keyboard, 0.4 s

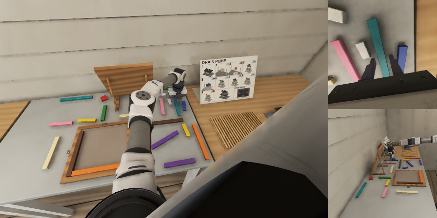R 87 633 649, 1 100 -1, 99 -1 15, 38. Base. Camera 658, 0 73 68, 100 0 0

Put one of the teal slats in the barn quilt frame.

> f2 x26
